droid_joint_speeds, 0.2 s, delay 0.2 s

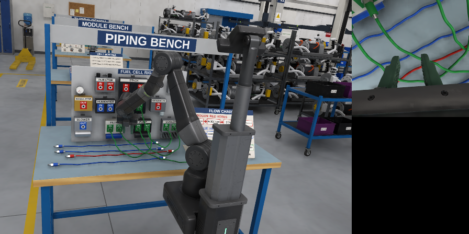R joints -38 38 92 -33 42 84, 570 226 132, 39 -16 -91, -38 -93 0, 33. Torso joints 489. Base. Camera -1044 588 753, 89 -35 -30, -34 -94 11

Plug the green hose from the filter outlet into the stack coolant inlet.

[-0.09, -0.20, 0.43, -0.06, 0.14, 0.88, 0.70, 0.000, 0.000, 0.000, 0.00]
